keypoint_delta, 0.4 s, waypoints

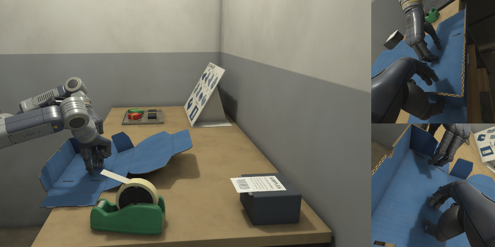R -291 405 935, 1 100 1, 13 -2 99, 30, tips 16 27 123, 23 72 125, 6 73 125, -10 41 65, -22 39 59. L -347 382 1075, 9 99 -14, -54 17 83, 40, tips 14 -19 124, 24 -74 126, 6 -74 125, -10 -40 66, -21 -39 60. Base. Camera 422, 0 27 96, 100 1 0

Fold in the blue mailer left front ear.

R499520499495500489497501504t499493502i501501500m500501500r500500500l500500500 L488507445493498510481507512t501498500i501500500m500500500r501500500l500500500 B500500500
